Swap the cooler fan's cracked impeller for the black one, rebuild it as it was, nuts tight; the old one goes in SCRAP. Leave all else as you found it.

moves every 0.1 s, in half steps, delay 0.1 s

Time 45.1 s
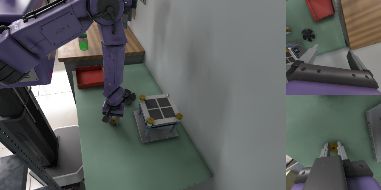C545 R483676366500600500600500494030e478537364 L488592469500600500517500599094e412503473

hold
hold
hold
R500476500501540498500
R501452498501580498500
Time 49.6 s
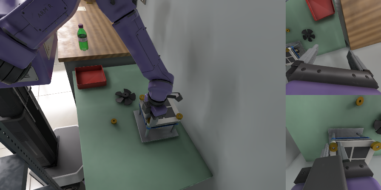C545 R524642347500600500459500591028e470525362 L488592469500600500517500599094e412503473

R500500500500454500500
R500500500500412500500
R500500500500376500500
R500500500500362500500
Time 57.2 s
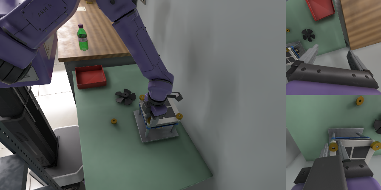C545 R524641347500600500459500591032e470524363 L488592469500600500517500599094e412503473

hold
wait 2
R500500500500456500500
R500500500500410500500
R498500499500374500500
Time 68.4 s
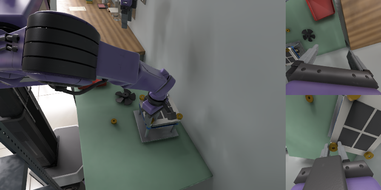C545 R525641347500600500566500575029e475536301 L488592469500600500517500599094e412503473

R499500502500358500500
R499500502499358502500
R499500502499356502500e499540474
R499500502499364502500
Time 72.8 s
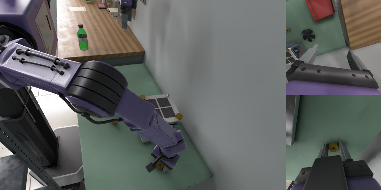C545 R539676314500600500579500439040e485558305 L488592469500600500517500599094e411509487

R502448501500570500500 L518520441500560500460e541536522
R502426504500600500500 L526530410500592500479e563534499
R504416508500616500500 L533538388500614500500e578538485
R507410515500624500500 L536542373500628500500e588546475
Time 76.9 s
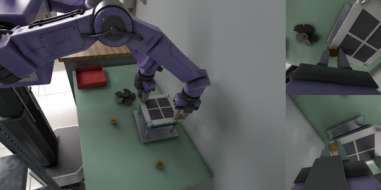C545 R557642356500600500400500496027e486543349 L516642380500600500553500416028e458568437

R500500500500364500500 L500500500500364500500e499496494
R500500500500362500500 L500500500500360500500e498496496
R498500499500360500500 L500500500500360500500e498500499
R498500499500360500500 L500500500500360500500e498500499
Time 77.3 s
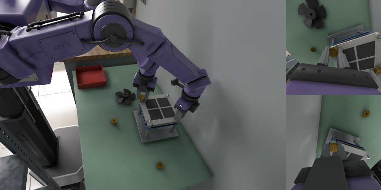C545 R557642356500600500437500423027e487543344 L516642380500600501599500484027e457567436

R498500499500362500500 L500500500500362500500e500502500
R498500499500362500500 L500500500500362500500
R498500499499362502500 L499500502500360500500e500500503
R498500499499360502500 L499500502500360500500
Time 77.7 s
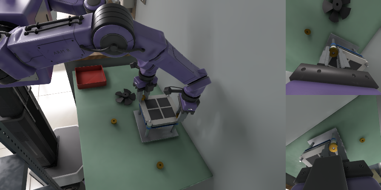C545 R558642356500600500510500400027e488543338 L516642380500600500581500559027e457567436

R498500499499360502500 L497500500500360500500e502502504
R498500499500362500500 L498500499500362500500
R497500498500362500500 L498500499500362500500e500500500
R497500498500362500500 L498500499500362500500e500498500
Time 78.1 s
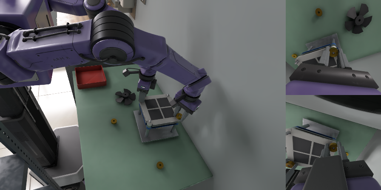C545 R557642356500600500578500437027e488545333 L516642380499600500516500599027e457567436

R498500496500360500500 L498500499500360500500e499498504
R500500497500362500500 L498500499500360500500e500498503
R500500497498362499500 L498500499500360500500e499498504
R500500497500364500500 L498498499500362500500e502498501
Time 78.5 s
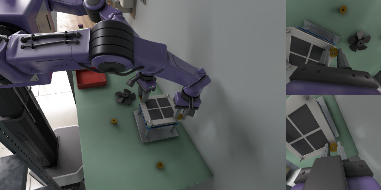C545 R557641356500600500599500510027e489548327 L516642380500600500441500581027e457566436

R500500497500392500500 L498500499500392500500
R500500497500434500513 L498500499500436500513
hold
R500500500500494500500
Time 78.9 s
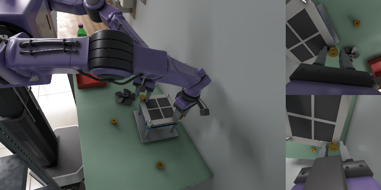C545 R557641356500600500579500562040e489550323 L516642380500600499407500537040e457566436

R499500502500530500500 L500498500500530500500
R499500502500574500500 L500498500500574500500e501514506
R499500502500612500500 L500500500500612500500
R500500500500630500500e498484526 L499500502500630500500
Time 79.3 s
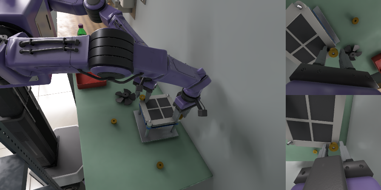C545 R557641356500600500586500551040e489550324 L516642380500600500413500549040e457566436

R500498500500636500500 L500500500500636500500
R500498500500638500500 L502500501500638500500
R500498500500640500500 L500500500500638500500e498520509
R500498500500640500500 L499500502500638500500
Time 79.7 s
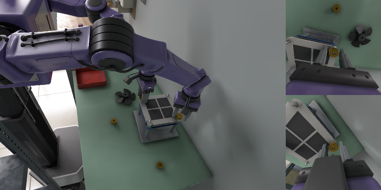C545 R557642356500600500595500470040e488547329 L516642380499600500479500598040e458569437

R500498500500638500500 L499500502500638500500
R499500502500638500500 L500498503500640500500
R499500502500638500500 L500500500500640500500e499518502
R500500500500638500500e499490532 L500500500500640500500
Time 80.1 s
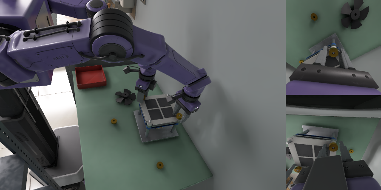C545 R557642356500600500546500411040e488545334 L516642380499600500554500584040e458572438

R500498500500638500500 L500500500500638500500
R500500500500638500500 L500502500500638500500
R500498500500638500500 L500500500500638500500e499516502
R500500500500638500500 L500498500500638500500
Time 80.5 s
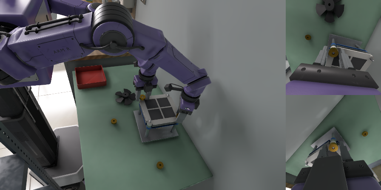C545 R557641356499600500470500405040e487543340 L516642380499600500598501521040e458575439

R500500500500640500500 L500500500500638500500
R500500500500640500500 L500500500500640500500e496514505
R500500500500638500500 L500500500498640499500
R500498500501636498500 L500500500500638500500
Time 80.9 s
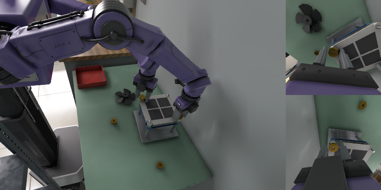C545 R557642356499600500411499455040e486543345 L516642380500600501584501446040e457577439

R500498500500606500500 L499500502500606500500e498510506
R500498500498564499500 L500500500500564500500
R500500500500528500500
R500500500500508500460 L500500500500508500460
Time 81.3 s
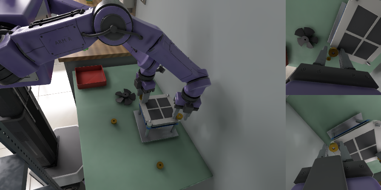C545 R557641356500600500400500509040e486543350 L516642380500600500543500410040e457579439

R500500500
hold
hold
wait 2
R500500500500456500500 L500500500500456500500
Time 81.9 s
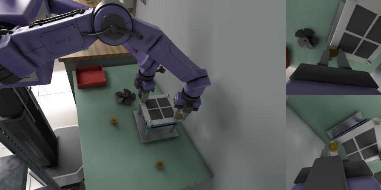C545 R557641356500600500401500511027e486543350 L516642380500600501541500409027e457579439

R500500500500412500500 L500500500500412500500e500494500
R500500500500376500500 L500500500500376500500
R500500500500366500500 L500500500500366500500
R500500500500362500500 L500500500500362500500e500488500
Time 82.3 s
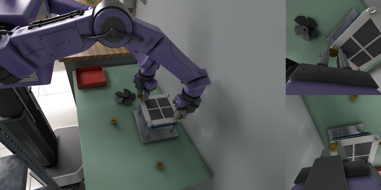C545 R557641356500600500403500474027e486543348 L516642380500600500571500430027e457578439

R498500499500362500500 L500500500500362500500
R498500499500362500500 L500500500500362500500
R498500499500362500500 L500500500500362500500e501488498
R498500499500362500500 L500500500500360500500
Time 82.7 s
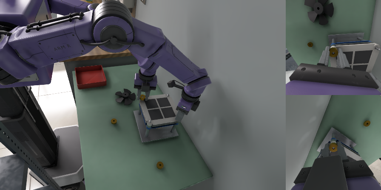C545 R557641356500600500450500414027e487543342 L516642380500600500600500500027e458575439

R498500499500360500500 L500500500500360500500
R498500499500360500500e504508458 L500500500500360500500e501486498
R498500499500360500500 L500500500500362500500
R498500499500362500500 L498498499500362500500
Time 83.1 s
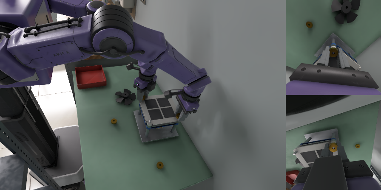C545 R557641356500600500535500406027e488544337 L516642380500600500563500577027e458573439

R498500499499362502500 L498498499500362500500e500486500
R498500499500362500500 L498498499500360500500
R498500499500362500500 L498498499500360500500
R500500497500362500500 L498498499500362500500e500482493
